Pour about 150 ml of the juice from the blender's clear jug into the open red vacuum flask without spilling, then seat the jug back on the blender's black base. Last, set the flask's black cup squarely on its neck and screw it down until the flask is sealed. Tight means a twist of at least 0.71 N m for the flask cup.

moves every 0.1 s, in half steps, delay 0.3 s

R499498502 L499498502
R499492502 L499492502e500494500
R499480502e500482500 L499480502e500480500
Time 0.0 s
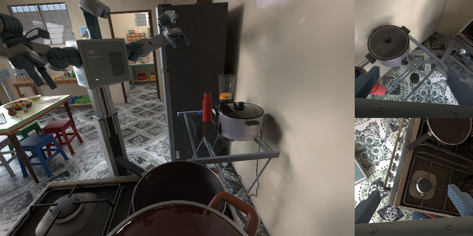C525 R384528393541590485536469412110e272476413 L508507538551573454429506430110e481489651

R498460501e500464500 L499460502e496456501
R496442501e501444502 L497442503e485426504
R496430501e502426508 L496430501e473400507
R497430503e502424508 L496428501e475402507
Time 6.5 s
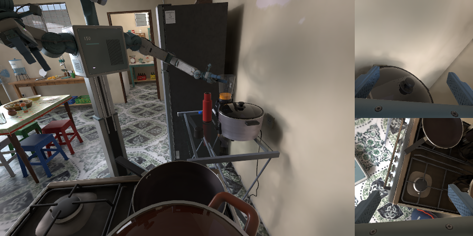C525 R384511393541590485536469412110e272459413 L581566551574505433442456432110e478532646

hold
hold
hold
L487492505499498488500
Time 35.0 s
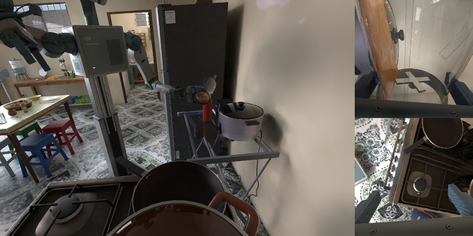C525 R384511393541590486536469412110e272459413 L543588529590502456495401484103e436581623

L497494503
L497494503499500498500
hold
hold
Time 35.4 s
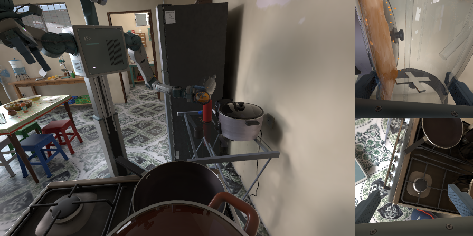C525 R384511393541590486536469412110e272459413 L543588529590502456494402484103e436581623

hold
hold
hold
hold
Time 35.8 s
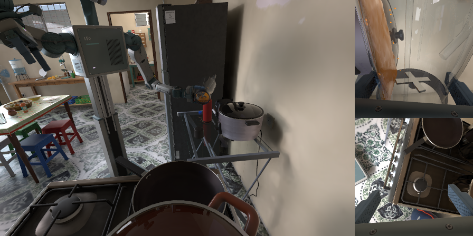C525 R384511393541590486536469412110e272459413 L543588529590502456494401484103e436581623

L499492502
hold
hold
L497494503499500498500
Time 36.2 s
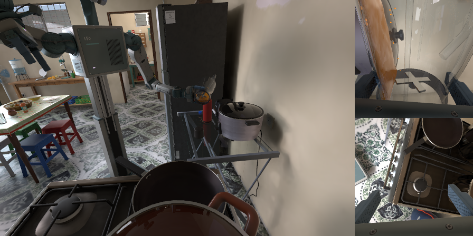C525 R384511393541590486536469412110e272459413 L543588529590502456494401484103e436581623

hold
L497494503
hold
hold
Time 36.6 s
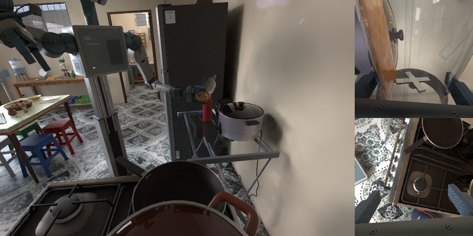C525 R384511393541590486536469412110e272459413 L543588529590502456494401484103e436580623

L498492501
L498492501500500500500
hold
L499494502
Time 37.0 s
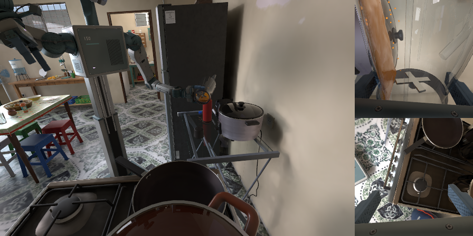C525 R384511393541590486536469412110e272459413 L543588530590501456494401485103e436580624

hold
L498500501503500497500
L496506499509500496500
L495516497515500494500
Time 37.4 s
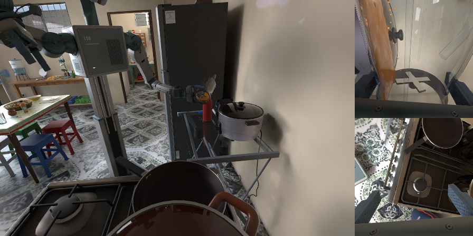C525 R384511393541590486536469412110e272459413 L543587529590502456495401485103e437580624

L495524497521500492500
L495532497526500489500
L495536495530500488500
L494540493532500487500
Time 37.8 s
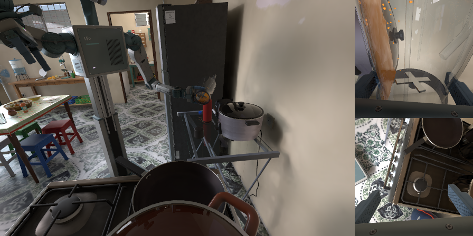C525 R384511393541590486536469412110e272459413 L543589529590502456494402482103e436581623

L494542491534500487500
L494538491530500490500
L494532493527500491500
L497524497523500492500
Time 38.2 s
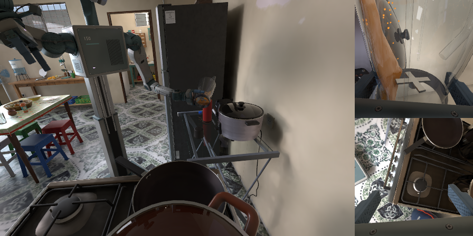C525 R384511393541590486536469412110e272459413 L543595528590504457488406468103e433583619

L498522499521500492500
L500516500522500490500
L502510499524500488500
L509490502526500481500
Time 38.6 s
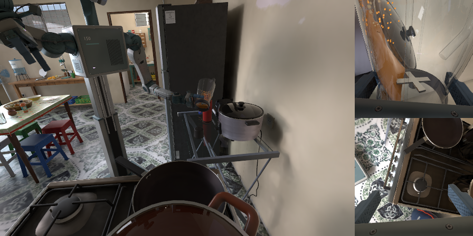C525 R384511393541590486536469412110e272459413 L542601527590506457484413454103e431586615

L518468504525500477500
L532432512523500471500
L545404523522502465500
L560382538521504461500
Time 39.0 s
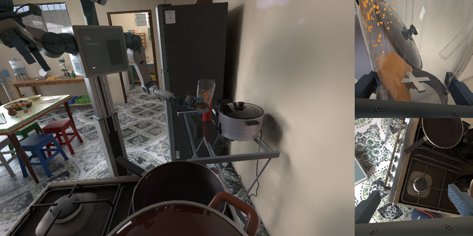C525 R384511393541590486536469412110e272459413 L543604526591506458479420443103e430587614

L571376552523504461500
L582380567523506461500
L587388580526506464500
L593406593529506468500
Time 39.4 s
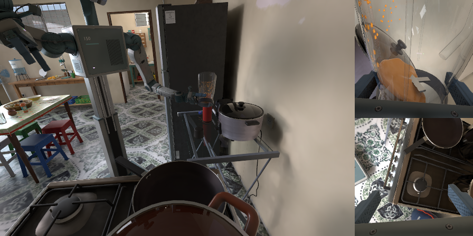C525 R384511393541590486536469412110e272459413 L549592529590496457466433434103e438583618

L595424603532504471500
L598446613535504474500
L597464619536502478500
L597490624537500484500
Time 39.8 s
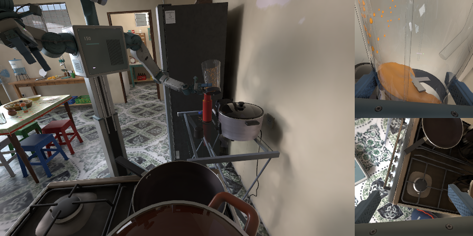C525 R384511393541590486536469412110e272459413 L563575540587485453452451428103e456567633

L593510626537496490500
L589536626536492497500
L582558625535488501500
L573580619533484506500
